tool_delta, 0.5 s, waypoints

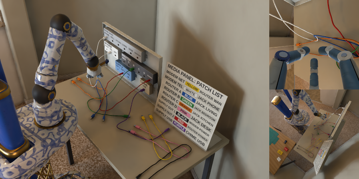R -248 1082 1597, -5 78 62, 4 62 -78, 23, tips 0 -19 147, 17 10 146, -17 10 147. Base. Camera 2030, 0 60 80, 100 0 0

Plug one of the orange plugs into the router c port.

R365490640511456447499t500500501i500500500m500500500 B500500500
